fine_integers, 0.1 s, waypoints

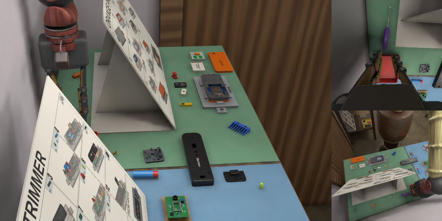R 735 -289 870, -3 1 -100, -99 14 3, 28. Base. Camera 839 571 1418, -29 -80 -53, -94 33 2
73469,-28899,87028,20490,-23607,-431,2781,0,0,0

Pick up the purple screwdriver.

72804,-34455,86201,18224,-25298,-564,2781,59,13,-1
